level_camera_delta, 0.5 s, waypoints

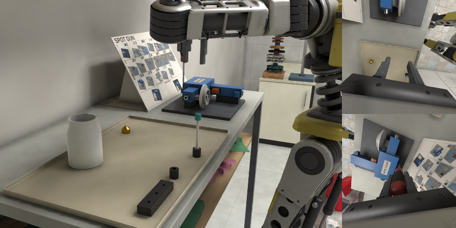R 51 168 1315, 1 100 -2, -98 0 -19, 29. L 72 168 1048, 0 100 0, 89 0 -47, 46. Base. Camera 391, 0 31 95, 100 -1 0

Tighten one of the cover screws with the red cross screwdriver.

R500503500500634499490 L500500500500500500500 B500500500
